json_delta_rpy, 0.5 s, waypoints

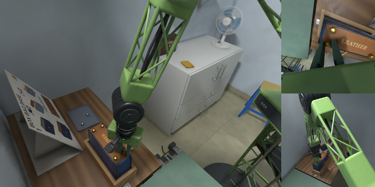R 784 73 148, 0 0 -100, 93 -37 0, 21. Base. Camera 810 444 730, -13 -77 -62, -99 8 9

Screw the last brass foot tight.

{"arm": {"rotation": {"roll": 0.0, "pitch": 0.0, "yaw": 46.7}}, "base": {"forward": 0.1, "left": 0.1, "turn_left": 0.0}}
